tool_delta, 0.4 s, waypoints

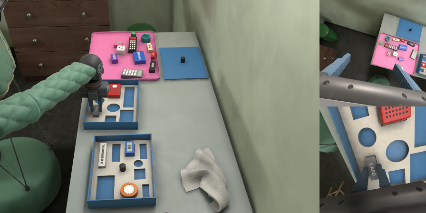R -244 934 1085, 0 100 0, 100 0 3, 23. L -330 487 1804, 43 90 6, 14 0 -99, 110. Base. Camera 966, 1 65 76, 100 -2 0

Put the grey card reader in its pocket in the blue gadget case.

R500500504500500500515 L500500500500500500500 B500500500
